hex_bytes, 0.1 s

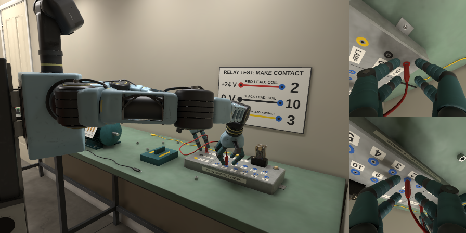R 216 331 870, -1 92 40, -100 0 -4, 24, tips 19 -20 131, 19 20 131, -19 20 131, -19 -20 131. L 140 334 1049, 40 92 6, -3 -5 100, 24, tips 19 20 131, 19 -20 131, -19 -20 131, -19 21 131. Base. Camera 413, 0 19 98, 100 -2 0

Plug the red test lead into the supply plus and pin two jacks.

800800800800800800C8C8008008008008008008008008008008008008017F37FF800800800C8E800800800800800800800800800800800800800800800
